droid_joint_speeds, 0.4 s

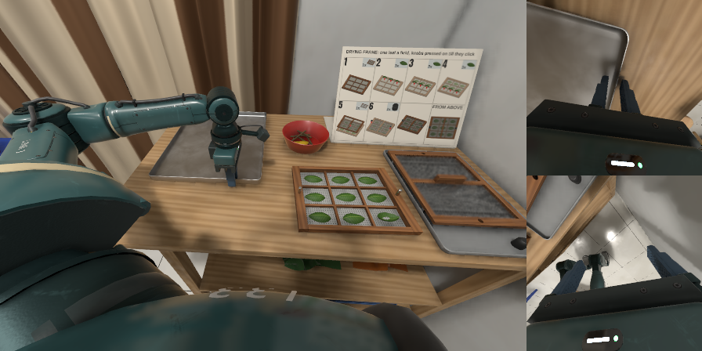R joints -27 125 24 106 118 -75 27, 418 -360 130, 0 0 -100, 0 -100 0, 110. L joints 71 72 -73 118 85 -92 -17, 385 321 21, -1 0 -100, -88 -48 1, 22. Torso joints 277. Base. Head 32 44. Camera 99 43 408, 61 38 -70, 53 -85 0

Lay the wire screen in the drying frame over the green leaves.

[0.00, 0.00, 0.00, 0.00, 0.00, 0.00, 0.00, 0.00, 0.16, -0.01, 0.13, 0.00, 0.17, -0.23, 0.01, 0.80, 0.000, 0.000, 0.000, 0.000, 0.00, 0.00]
